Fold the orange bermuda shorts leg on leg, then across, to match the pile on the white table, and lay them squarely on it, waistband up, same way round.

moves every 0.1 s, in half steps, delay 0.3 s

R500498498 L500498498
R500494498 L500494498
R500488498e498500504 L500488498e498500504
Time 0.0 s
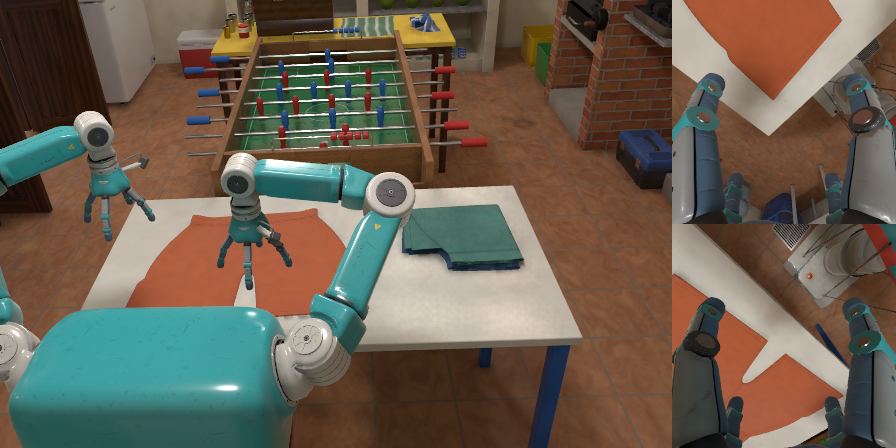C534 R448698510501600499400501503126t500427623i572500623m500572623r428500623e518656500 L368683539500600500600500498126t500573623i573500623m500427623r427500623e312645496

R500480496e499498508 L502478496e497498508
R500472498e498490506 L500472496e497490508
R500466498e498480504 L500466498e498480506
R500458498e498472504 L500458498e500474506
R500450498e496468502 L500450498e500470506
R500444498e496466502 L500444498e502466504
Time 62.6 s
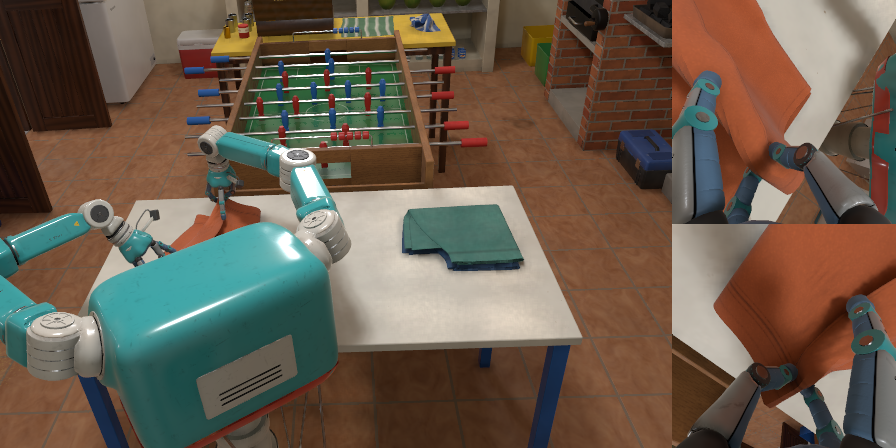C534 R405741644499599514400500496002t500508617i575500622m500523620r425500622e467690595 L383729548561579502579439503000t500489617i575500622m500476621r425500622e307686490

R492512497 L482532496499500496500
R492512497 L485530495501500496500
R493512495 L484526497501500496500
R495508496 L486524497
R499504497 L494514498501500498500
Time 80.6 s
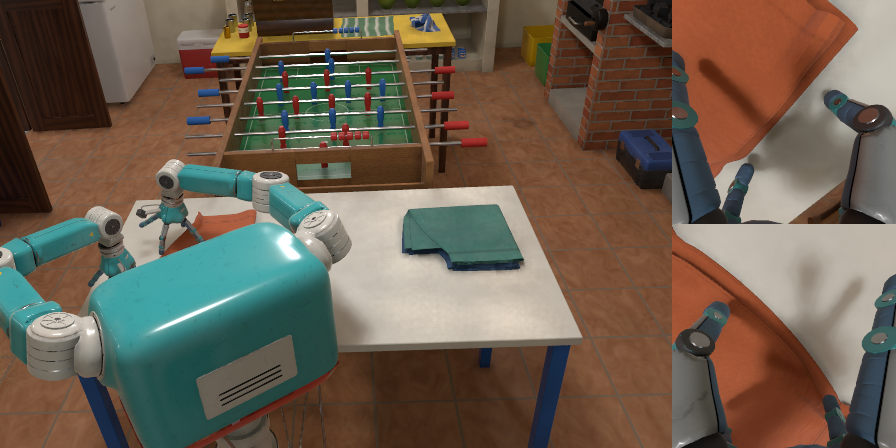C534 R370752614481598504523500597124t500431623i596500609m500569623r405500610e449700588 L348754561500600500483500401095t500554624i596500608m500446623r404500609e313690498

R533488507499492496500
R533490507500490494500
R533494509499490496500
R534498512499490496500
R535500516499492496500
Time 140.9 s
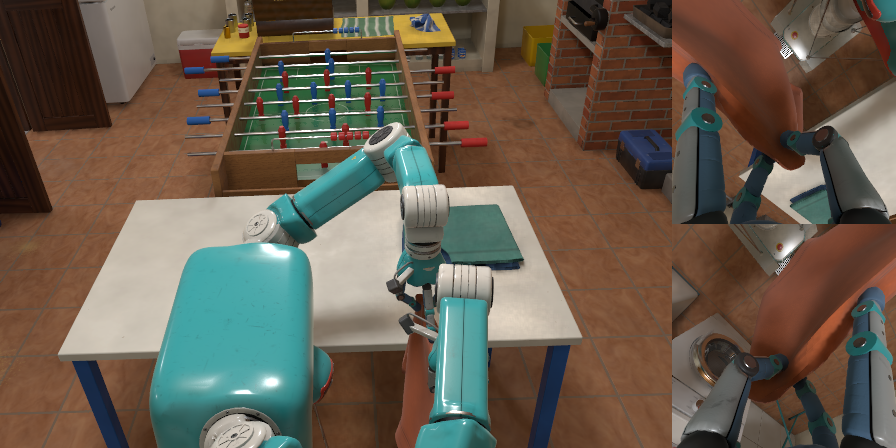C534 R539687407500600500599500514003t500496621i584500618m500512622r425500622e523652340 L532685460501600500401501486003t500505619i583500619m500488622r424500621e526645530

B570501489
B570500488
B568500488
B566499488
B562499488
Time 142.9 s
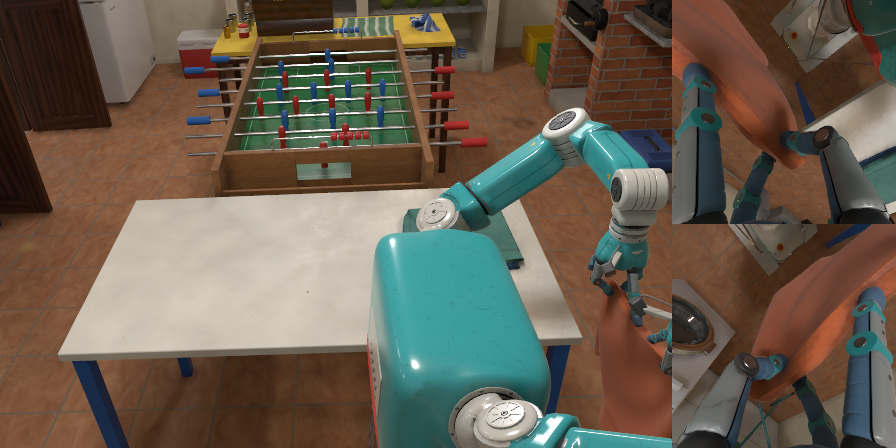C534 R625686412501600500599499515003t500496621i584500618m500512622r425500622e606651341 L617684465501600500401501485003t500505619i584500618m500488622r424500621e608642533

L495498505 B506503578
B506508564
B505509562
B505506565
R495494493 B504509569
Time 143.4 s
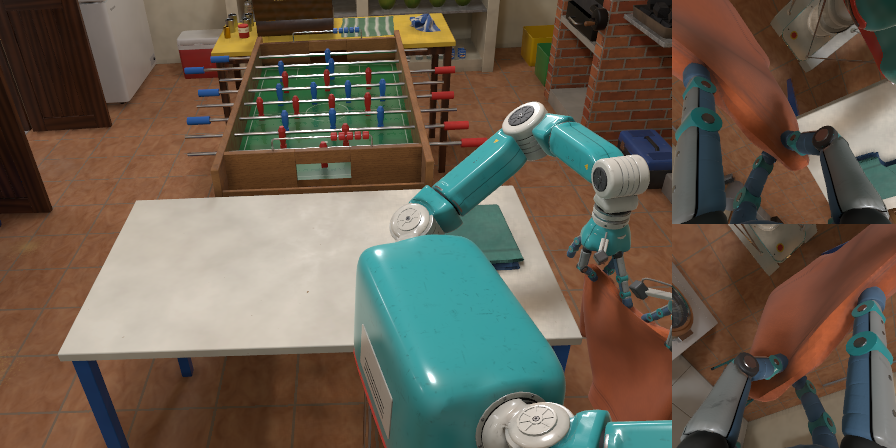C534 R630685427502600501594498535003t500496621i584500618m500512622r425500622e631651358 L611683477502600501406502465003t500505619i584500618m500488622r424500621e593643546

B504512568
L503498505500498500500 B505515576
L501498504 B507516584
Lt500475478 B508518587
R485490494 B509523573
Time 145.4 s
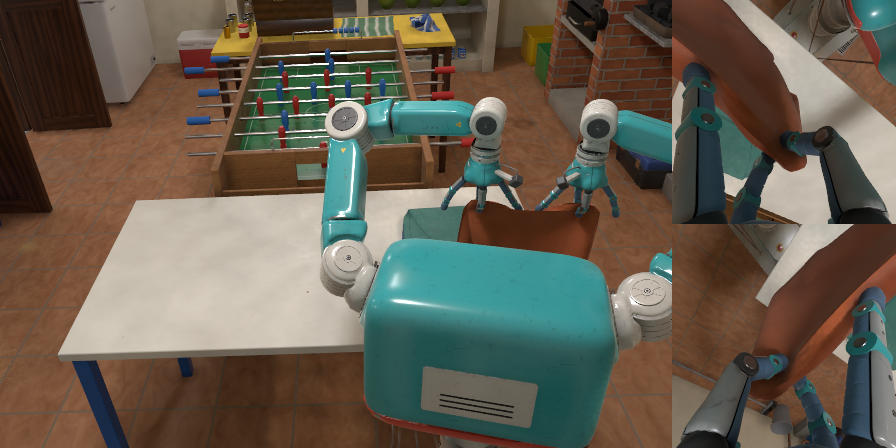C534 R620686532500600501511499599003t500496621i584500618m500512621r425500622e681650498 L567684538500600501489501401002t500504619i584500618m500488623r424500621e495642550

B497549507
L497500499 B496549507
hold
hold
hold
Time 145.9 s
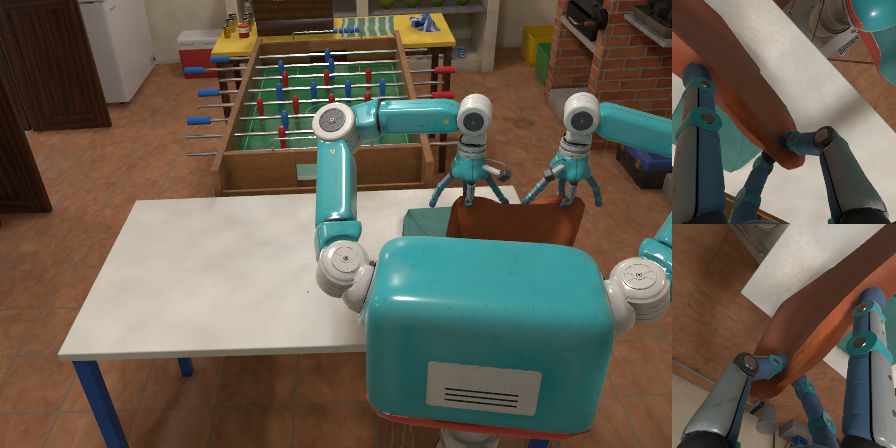C534 R617687539499600501506499600003t500496621i584500618m500512621r425500622e679650508 L564684543500600501494501400002t500504619i584500618m500488623r424500621e491642549

hold
R498498494500500500500 L497498493500502500500
hold
hold
hold
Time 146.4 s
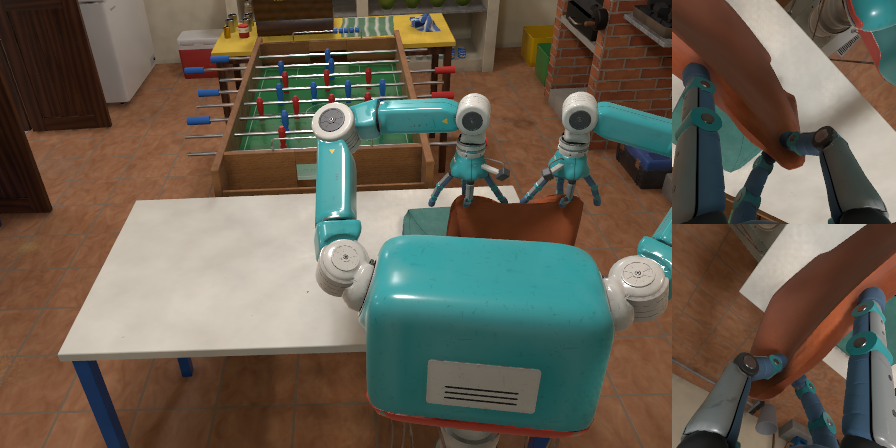C534 R617687541500600500506500600003t500496621i584500618m500512621r425500622e679650508 L563685544500600501495501400002t500504619i584500618m500488623r424500621e491642549

hold
R498502494 L496502495 B500500500
hold
R498500501
R494498501 L491498495
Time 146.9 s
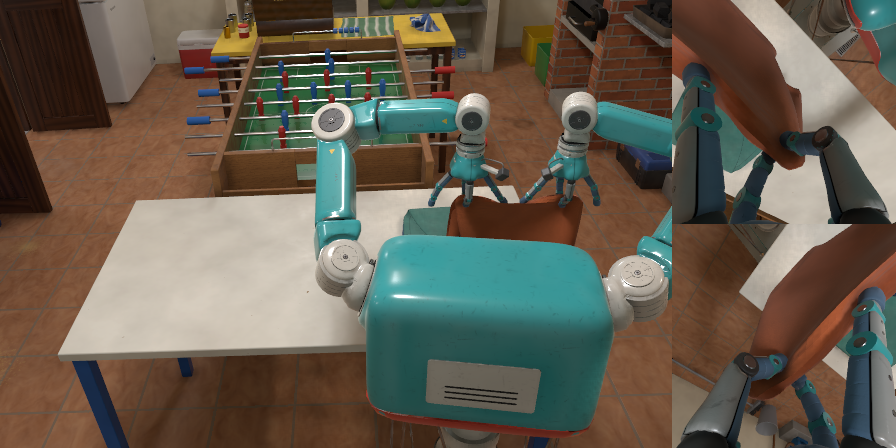C534 R617687541500600500506500600003t500496621i584500618m500512621r425500622e679650508 L563685544500600500494500400002t500504619i584500618m500488623r424500621e491643549

L489496490502498499500
R497498497500498500500
L495500498
R494498501
hold
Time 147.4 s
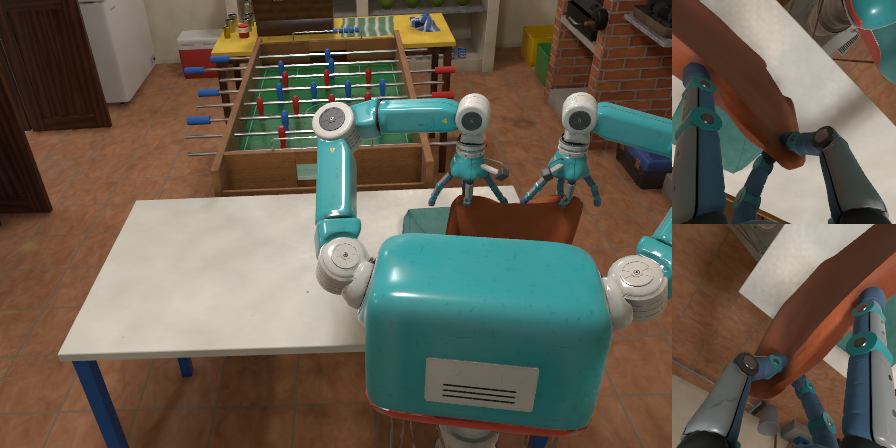C534 R617688541500600500507500600003t500496621i584500618m500512621r425500622e680651508 L563685545500600501493501400002t500504619i584500618m500488623r424500621e492643551

L496498495
hold
hold
hold
hold
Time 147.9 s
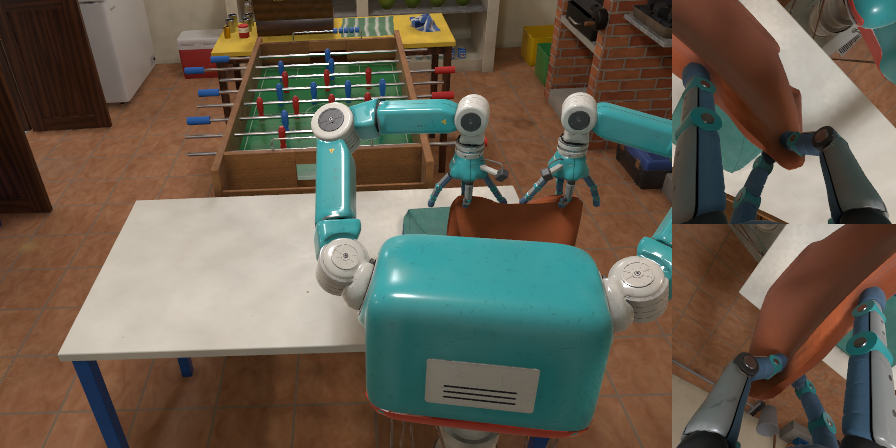C534 R617688541499600499506501600003t500496621i584500618m500512621r425500622e679651508 L563686545500600501494501400002t500504619i584500618m500488623r424500621e491643550

hold
hold
hold
hold
R498498496
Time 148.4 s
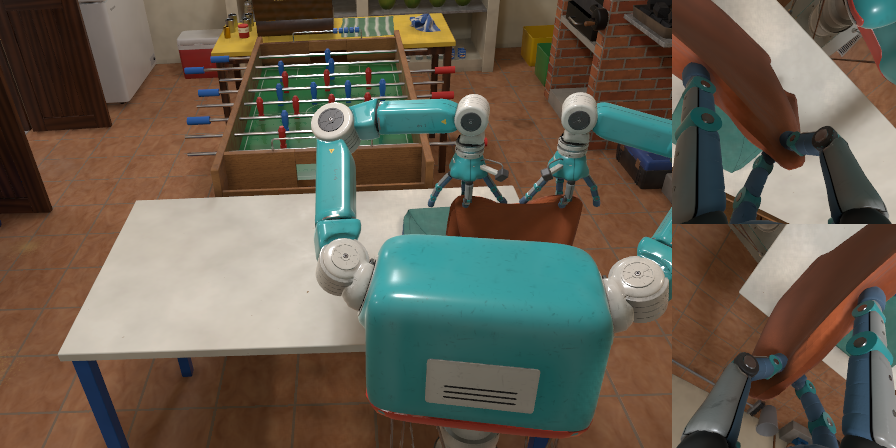C534 R617688541499600499506501600003t500496621i584500618m500512621r425500622e679651508 L563685545500600501494501400002t500504619i584500618m500488623r424500621e491643550

hold
hold
hold
hold
hold
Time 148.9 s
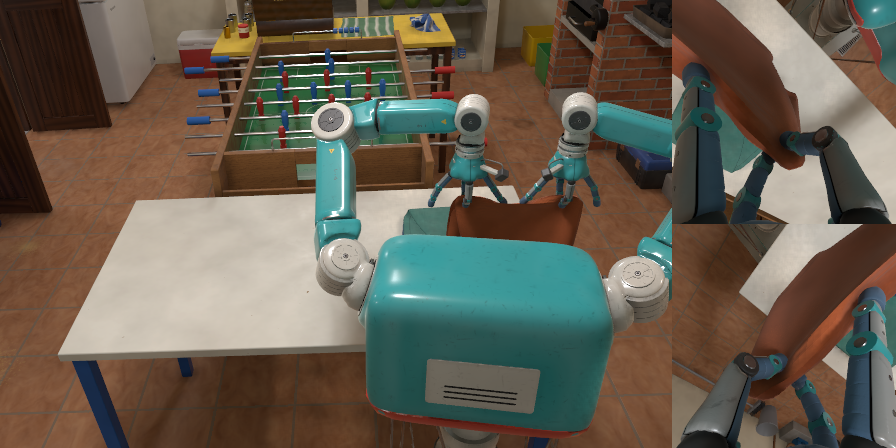C534 R617688541499600500506501600003t500496621i584500618m500512621r425500622e679651508 L563685544500600501494501400002t500504619i584500618m500488623r424500621e491643550

hold
hold
hold
hold
hold
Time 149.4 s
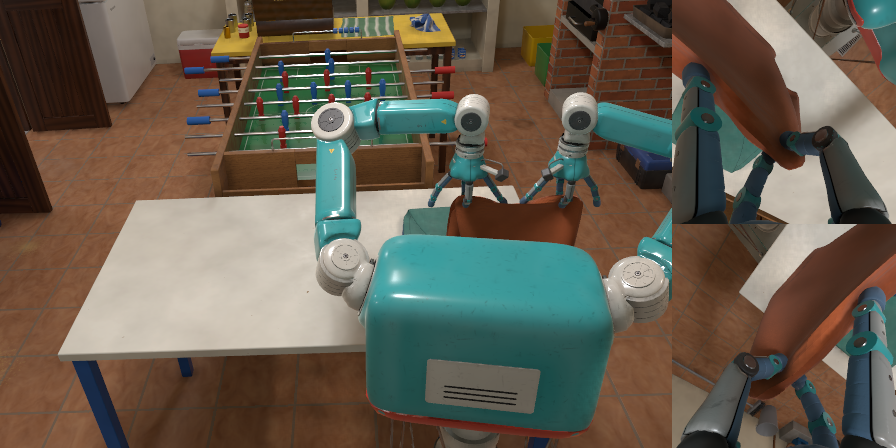C534 R617688541499600500506501600003t500496621i584500618m500512621r425500622e679651508 L563685544500600501494501400002t500504619i584500618m500488623r424500621e491643550

hold
hold
hold
hold
hold
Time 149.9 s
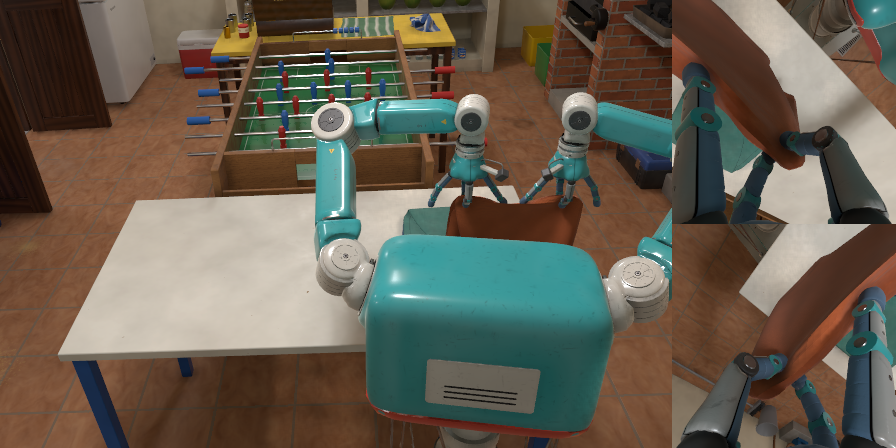C534 R617688541499600500506501600003t500496621i584500618m500512621r425500622e679651508 L563685544500600501494501400002t500504619i584500618m500488623r424500621e491643550

hold
hold
hold
hold
hold
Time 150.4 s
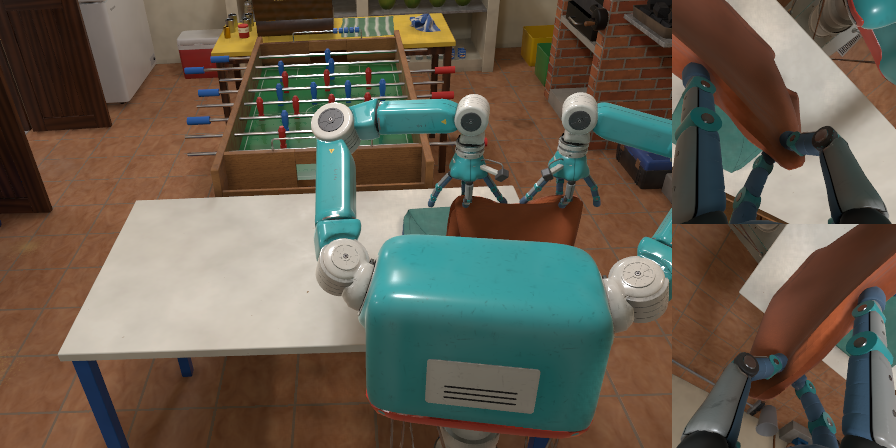C534 R617688541499600500506501600003t500496621i584500618m500512621r425500622e679651508 L563685544500600501494501400002t500504619i584500618m500488623r424500621e491643550

hold
hold
hold
hold
hold
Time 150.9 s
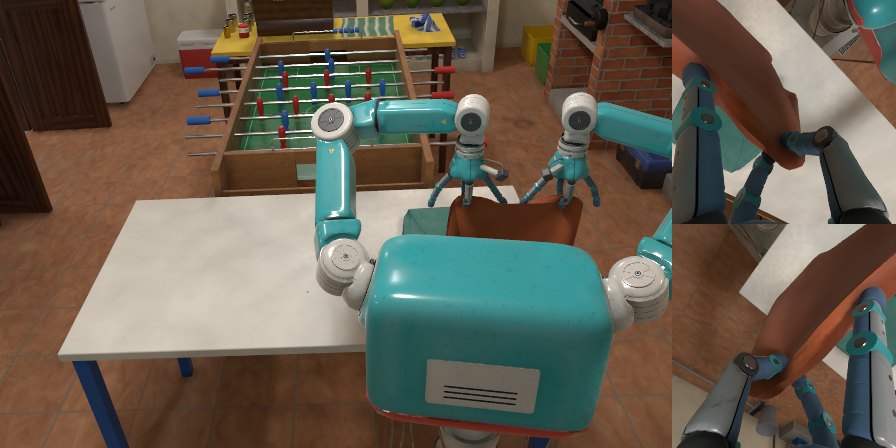C534 R617688541499600500506501600003t500496621i584500618m500512621r425500622e679651508 L563685544500600501494501400002t500504619i584500618m500488623r424500621e491643550

hold
hold
hold
hold
hold
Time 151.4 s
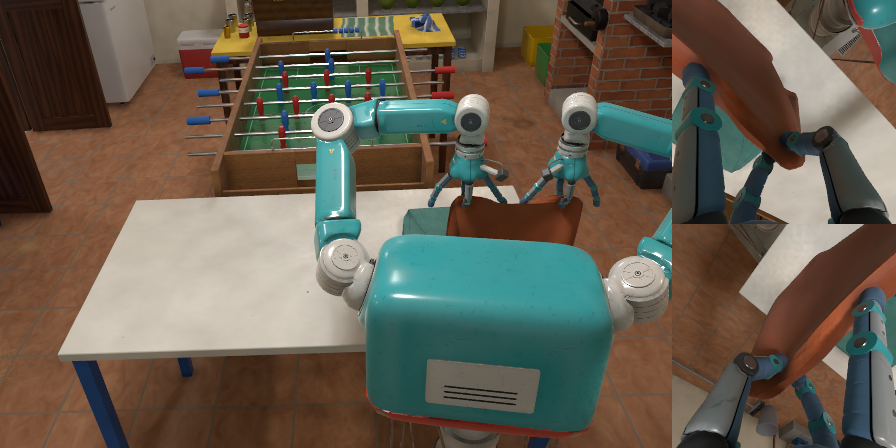C534 R617688541499600500506501600003t500496621i584500618m500512621r425500622e679651508 L563685544500600501494501400002t500504619i584500618m500488623r424500621e491643550

hold
hold
hold
hold
hold
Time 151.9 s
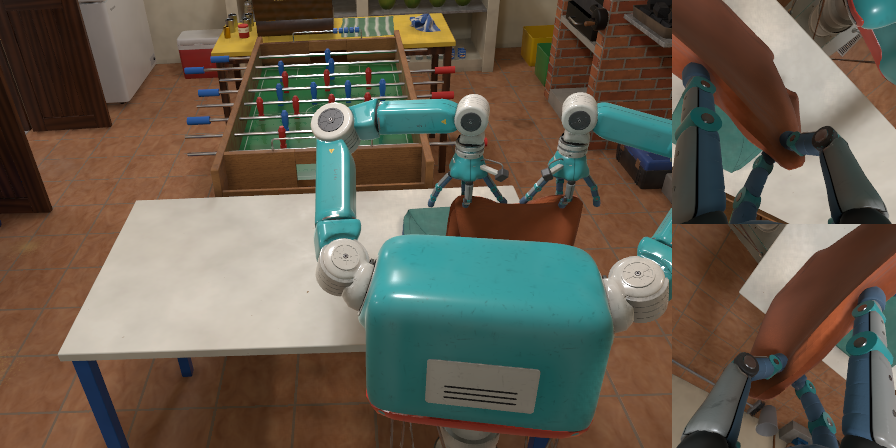C534 R617688541499600500506501600003t500496621i584500618m500512621r425500622e679651508 L563685544500600501494501400002t500504619i584500618m500488623r424500621e491643550

hold
hold
R503498492502502499500 L500498496498502501500
B500500509
B500500520
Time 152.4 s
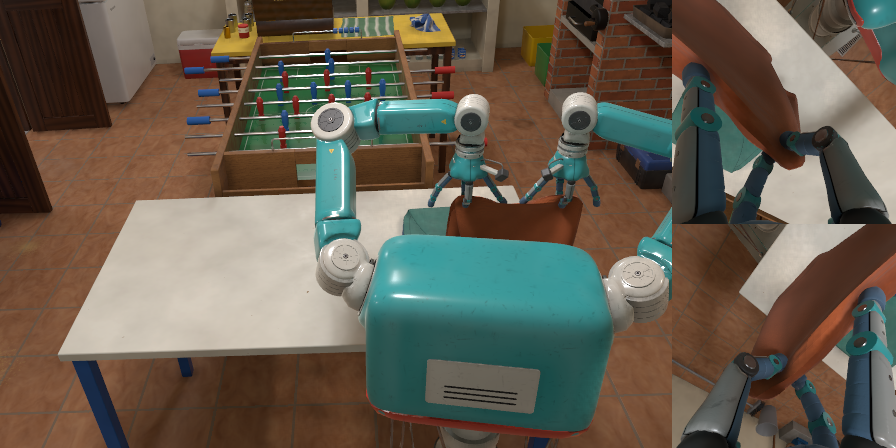C534 R617688541499600500506501600003t500496621i584500618m500512621r425500622e679651508 L563685544500600501494501400002t500504619i584500618m500488623r424500621e491643550

R495498498 B499500534
B499500548
L492500497 B499501561
R497496492 B500502575
R494500508497498499500 L491502505 B502502594
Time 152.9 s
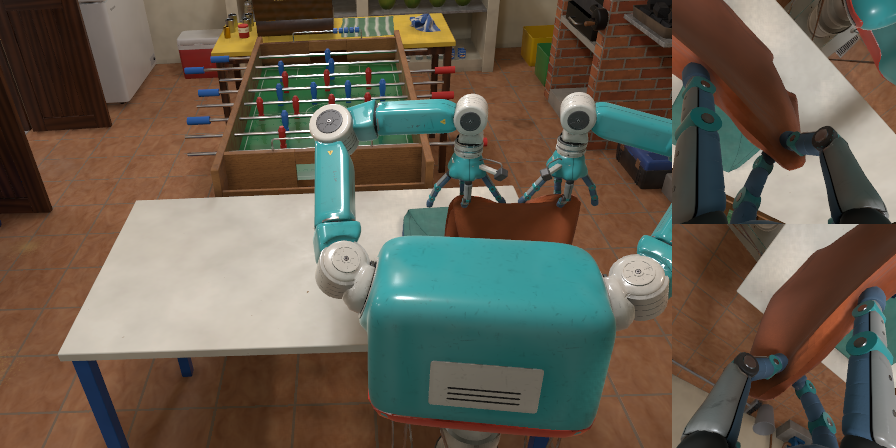C534 R615687543499600500503500600003t500496621i584500618m500512621r425500622e678651512 L561685544500600500497500400002t500504619i584500618m500488623r424500621e489643547

R478516541495500497500 L475516542 B500500462
R481512528 L476516533 B500496402
R538498484503502504500 B496496408
hold
R483468428
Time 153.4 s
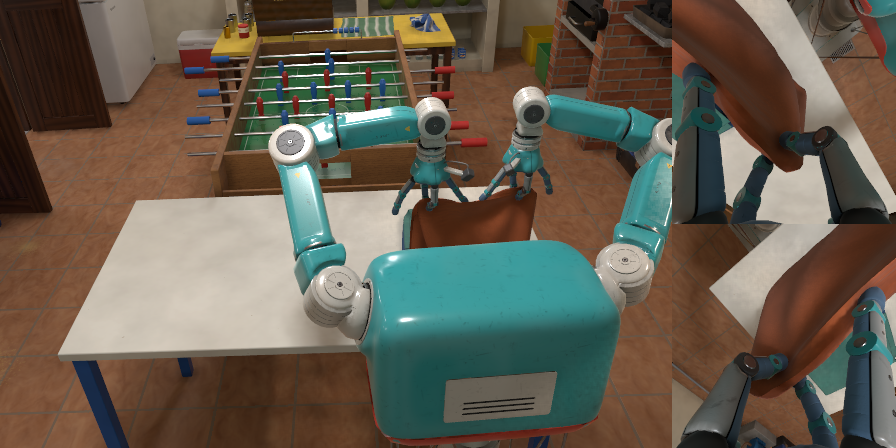C534 R594688553501600499485501599003t500496621i584500618m500511621r425500622e663652536 L540686545502600500515499401002t500504619i584500618m500488623r424500621e471645535

hold
hold
R485520561 L481522565
hold
L497482448
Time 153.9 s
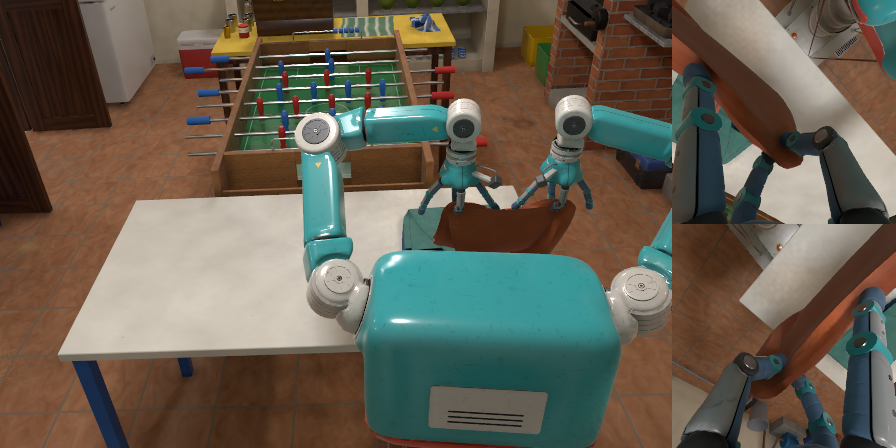C534 R612685534499600504502496600002t500496621i584500618m500511621r425500622e674651514 L558683534500600503498503400002t500504619i584500618m500488623r424500621e484644545

hold
hold
R481508524 L478512528 B500500499
hold
R496508523 L492508524
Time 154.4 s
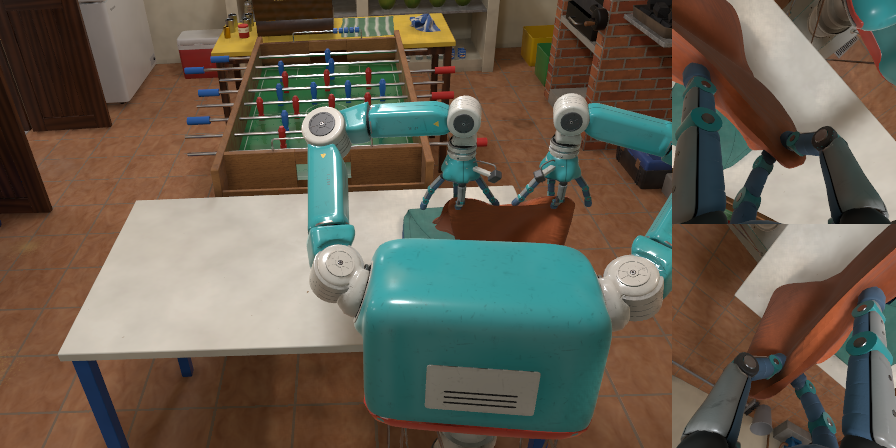C534 R613687539499600502503498600002t500496621i584500618m500511621r425500622e676651512 L560685540499600501498501400002t500504619i584500618m500488623r424500621e486643546

R506496489
L505486457
R508488460504500500500 L505486457
B500500493
R490502512 L486504514 B500500489
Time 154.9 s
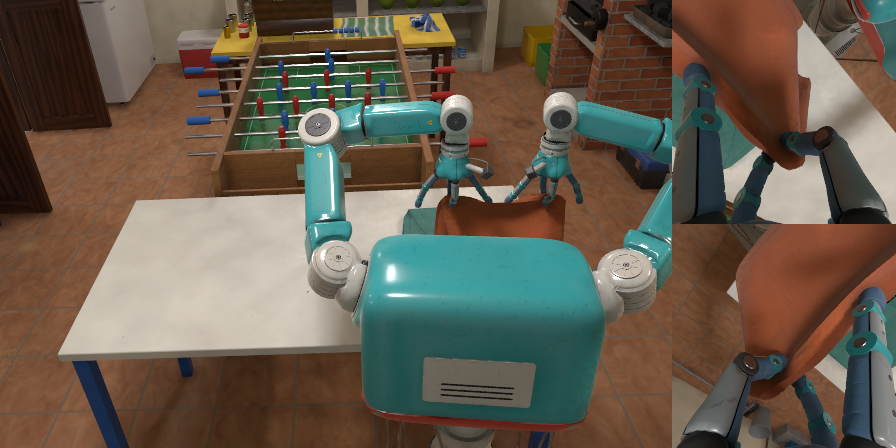C534 R610690547500600498502502600002t500496621i584500618m500511621r425500622e675651514 L556688549500600498499498400002t500504619i584500618m500488623r424500621e485644547

B500500487
B500499489
R505496479 L503496480 B500500502
R504496483 L502496482
R497498499 L494500496
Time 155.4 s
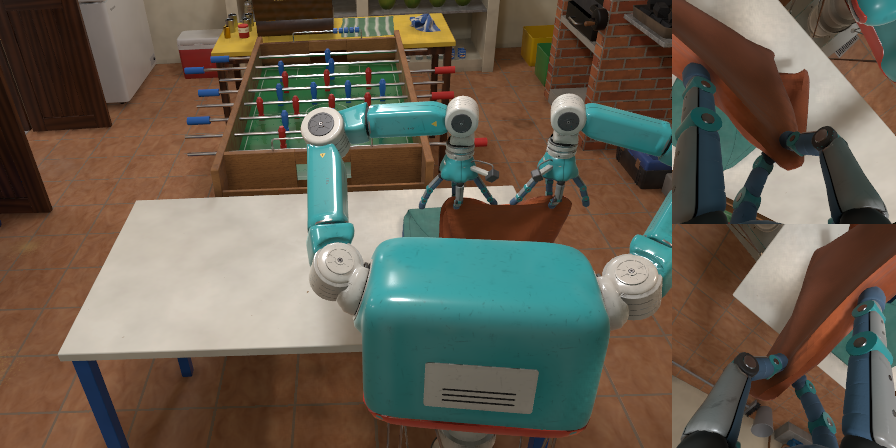C534 R612689544500600499504501600002t500496621i584500618m500511621r425500622e675651512 L558687546500600499497499400002t500504619i584500618m500488623r424500621e486644547

hold
L491500499
R499498492
hold
hold
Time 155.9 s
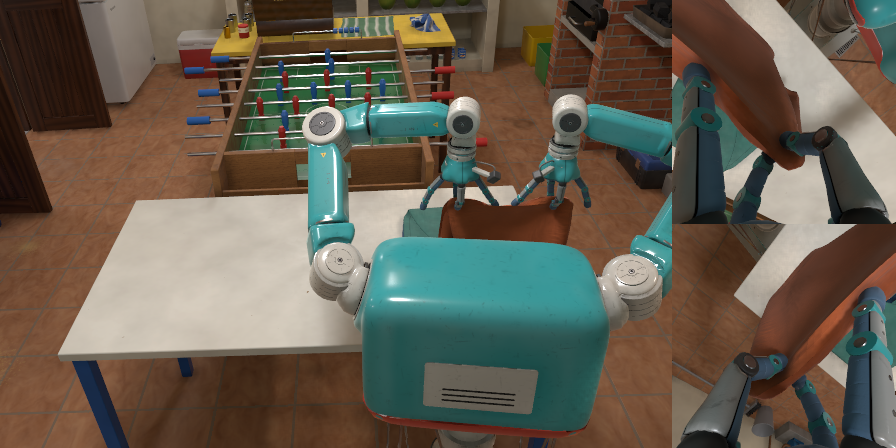C534 R612689542500600500504500600002t500496621i584500618m500511621r425500622e676651511 L558687544500600500497500400002t500504619i584500618m500488623r424500621e486644547

hold
L493500499500498500500
L494498496
R498496494
hold
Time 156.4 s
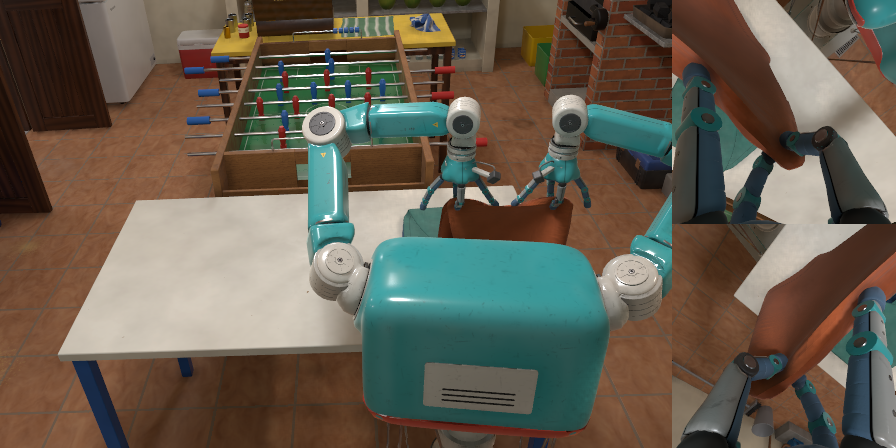C534 R612689542499600500504500600002t500496621i584500618m500511621r425500622e676651511 L558687544500600500497500400002t500504619i584500618m500488623r424500621e486644547

hold
hold
hold
hold
hold
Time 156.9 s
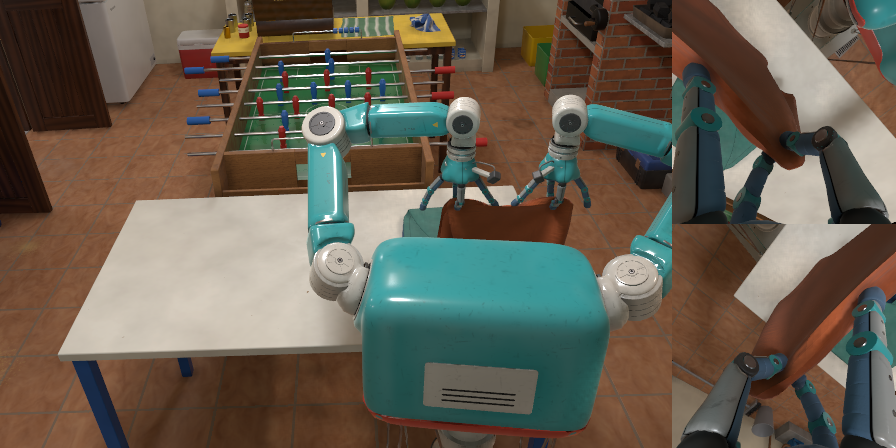C534 R612689542499600500504500600002t500496621i584500618m500511621r425500622e676651511 L558687544500600500498500400002t500504619i584500618m500488623r424500621e486644547

hold
hold
hold
hold
hold
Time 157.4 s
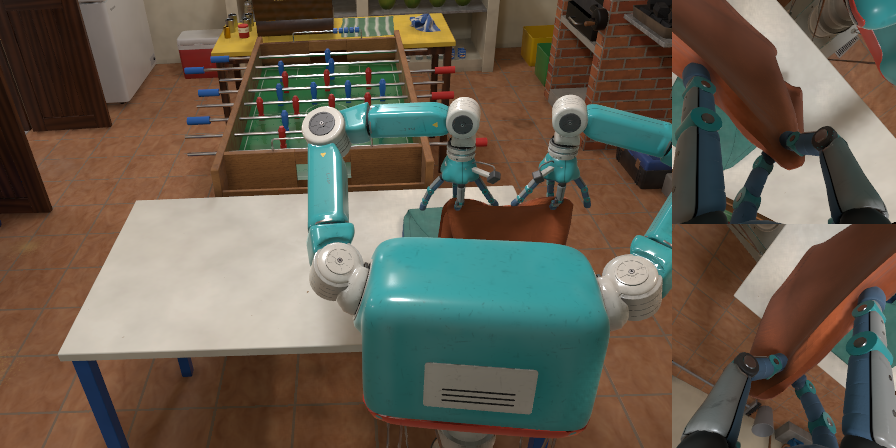C534 R612689542499600500504500600002t500496621i584500618m500511621r425500622e676651511 L558687544500600500498500400002t500504619i584500618m500488623r424500621e486644547

hold
hold
hold
hold
hold
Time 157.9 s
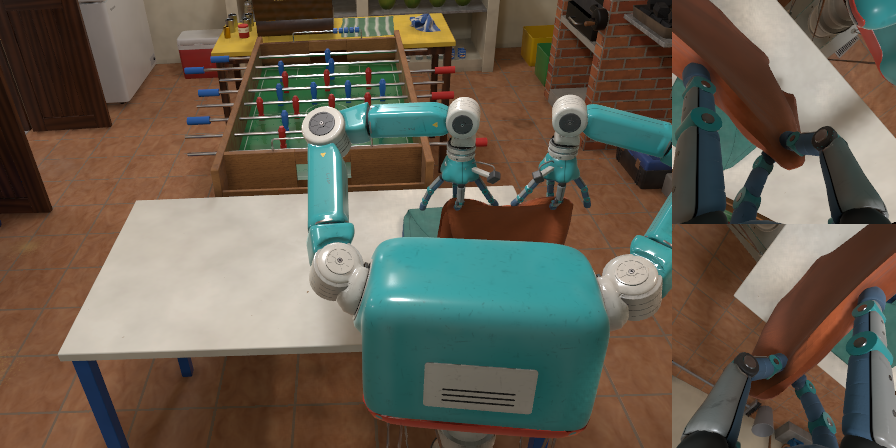C534 R612689542499600500504500600002t500496621i584500618m500511621r425500622e676651511 L558687544500600500498500400002t500504619i584500618m500488623r424500621e486644547

hold
hold
hold
hold
hold
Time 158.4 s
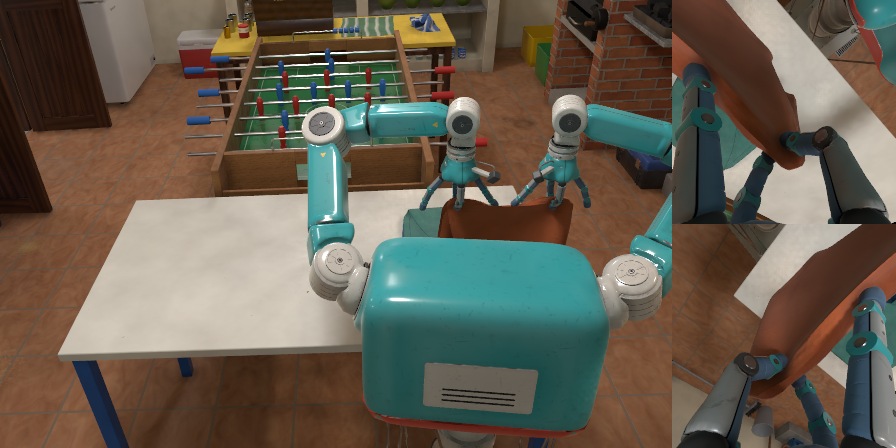C534 R612689542499600500504500600002t500496621i584500618m500511621r425500622e676651511 L558687544500600500498500400002t500504619i584500618m500488623r424500621e486644547

hold
hold
hold
hold
hold
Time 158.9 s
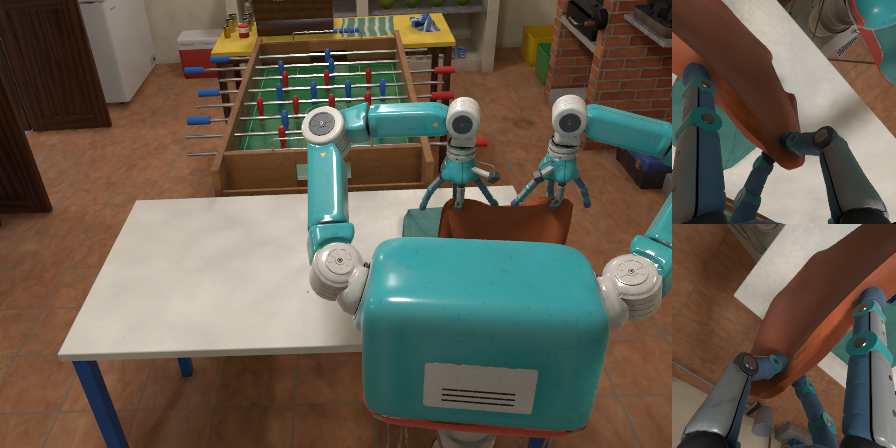C534 R612689542499600500504500600002t500496621i584500618m500511621r425500622e676651511 L558687544500600500498500400002t500504619i584500618m500488623r424500621e486644547

hold
hold
hold
hold
hold
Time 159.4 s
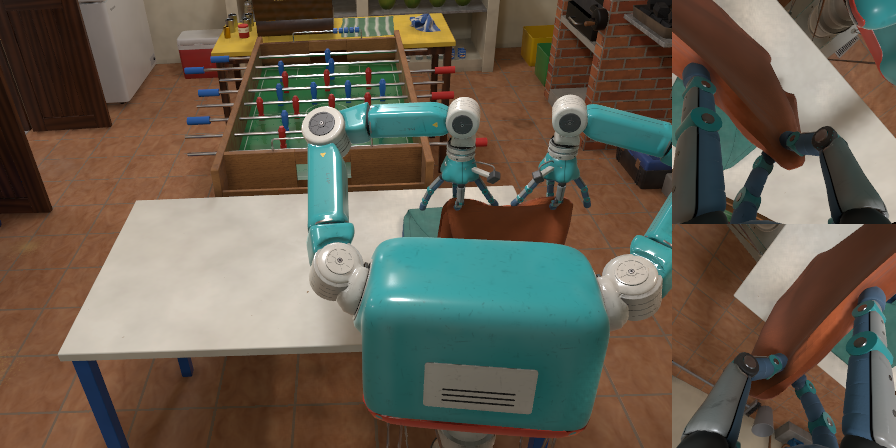C534 R612689542499600500504500600002t500496621i584500618m500511621r425500622e676651511 L558687544500600500498500400002t500504619i584500618m500488623r424500621e486644547

hold
hold
hold
hold
hold
